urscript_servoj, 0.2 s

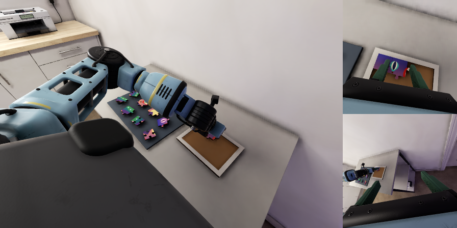R joints 43 66 43 131 106 -100 -147, 360 -377 356, 62 46 -63, 31 -89 -34, 110. L joints 113 45 -107 116 -138 66 85, 556 191 41, 59 -2 -81, -2 -100 1, 54. Torso joints 412. Base. Head 44 45. Camera 169 57 501, 51 49 -71, 70 -72 0
servoj([0.7422, 1.1438, 0.7427, 2.2790, 1.8505, -1.7420, -2.5736]) # right
rq_move(0) # right
servoj([1.9754, 0.7795, -1.8744, 2.0167, -2.4147, 1.1454, 1.4922]) # left
rq_move(130) # left
set_torso([0.412])
set_base([0.000, 0.000, 0.0000])
set_head([0.7687, 0.7841])

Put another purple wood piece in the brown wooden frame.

servoj([0.7424, 1.1443, 0.7429, 2.2799, 1.8510, -1.7419, -2.5728]) # right
servoj([1.9926, 0.8103, -1.8673, 2.0294, -2.3925, 1.1410, 1.4639]) # left
